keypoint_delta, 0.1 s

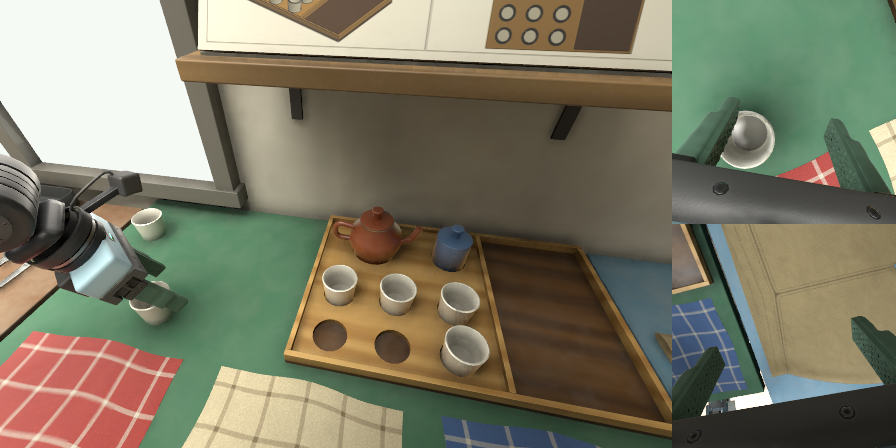R 522 181 49, 0 100 0, 98 0 -20, 110. L -245 348 280, 32 90 29, 68 0 -73, 74. Base. Head 12 40. Camera 1207, 0 64 76, 100 0 0

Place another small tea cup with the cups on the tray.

R500500500500500500500500500 L472511506500500500500500500 B500500500
